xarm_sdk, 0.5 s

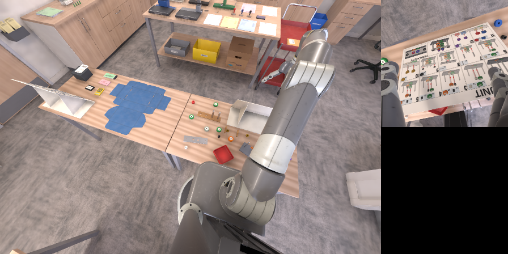R 770 -160 1115, 0 0 -100, -36 -93 0, 152, tips 0 -93 176, 30 125 157, 0 90 178, -30 124 157. Base. Camera 2 177 1722, 45 15 -88, 31 -95 0
arm.set_servo_cartesian([769.7, -159.9, 1114.7, 180.0, 0.1, -21.3])
arm.set_gripper_position(850)
arm.move_thumb(0.0, -92.6, 175.9)
arm.move_index(30.3, 124.5, 157.2)
arm.move_middle(0.0, 90.2, 178.2)
arm.move_ring(-30.3, 124.5, 157.3)
base.move(0.0, 0.0, 0.0)

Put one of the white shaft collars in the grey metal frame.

arm.set_servo_cartesian([726.6, -181.2, 1111.0, 179.9, 0.0, -27.6])
arm.set_gripper_position(761)
arm.move_thumb(0.0, -80.0, 176.0)
arm.move_index(30.3, 124.9, 157.0)
arm.move_middle(0.0, 77.9, 178.2)
arm.move_ring(-30.3, 124.9, 157.0)
